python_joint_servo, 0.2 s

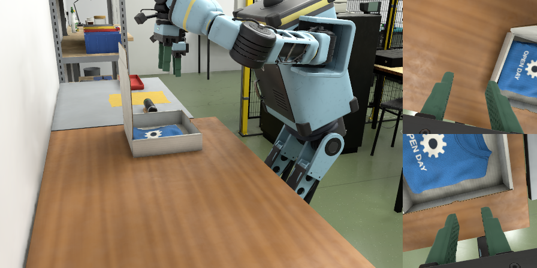R joints 117 36 -84 115 -82 96 -100, 417 -128 250, 0 0 -100, -1 -100 0, 29. L joints 117 33 -70 92 -91 112 -119, 527 189 339, 10 3 -99, 6 -100 -2, 41. Torso joints 450. Base. Camera 747 1345 561, -26 -90 -35, -96 28 0
right.servo_j([2.049, 0.629, -1.468, 2.012, -1.423, 1.680, -1.738])
right.gripper.move(0.029)
left.servo_j([2.036, 0.584, -1.214, 1.603, -1.586, 1.947, -2.074])
left.gripper.move(0.041)
torso.move(0.450)
base.move(0.000, 0.000, 0.000)

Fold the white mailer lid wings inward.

right.servo_j([2.060, 0.665, -1.455, 2.004, -1.401, 1.689, -1.707])
right.gripper.move(0.032)
left.servo_j([2.055, 0.584, -1.238, 1.576, -1.554, 1.930, -2.025])
left.gripper.move(0.038)
